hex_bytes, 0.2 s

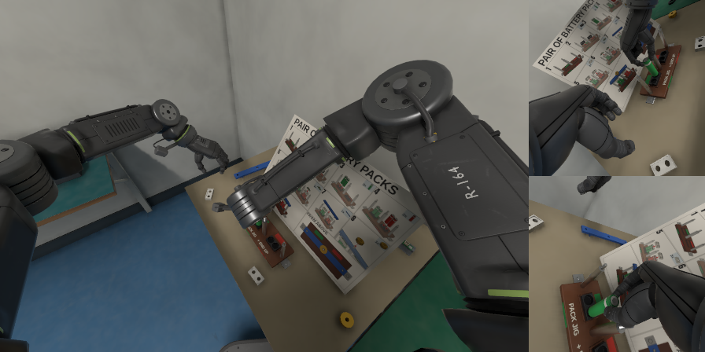R -15 511 326, 0 100 0, 27 0 96, 6, tips 13 27 104, 13 52 105, 6 38 53, -9 35 47, -18 35 43. L -157 454 442, 0 100 0, -100 0 0, 41, tips 13 -13 104, 18 -66 105, 3 -66 105, -10 -66 102, -23 -68 92. Base. Camera 601, 0 74 68, 100 0 0

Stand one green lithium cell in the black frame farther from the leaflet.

8017FD881800800800FFF8008008008008008008008008008008008008008008008008008008008008007EB800800800800800800800800800800800800800800800800800800
